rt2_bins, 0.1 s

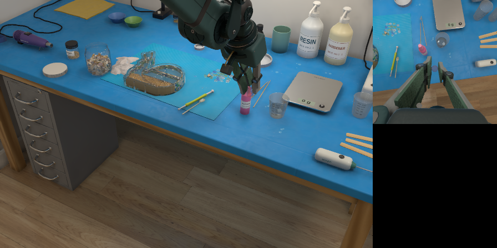R 902 593 181, 33 24 -91, 59 -81 0, 19. Camera 439 -360 854, 21 76 -62, 96 -27 0

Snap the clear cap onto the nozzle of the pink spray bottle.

0 133 143 131 129 128 129 255
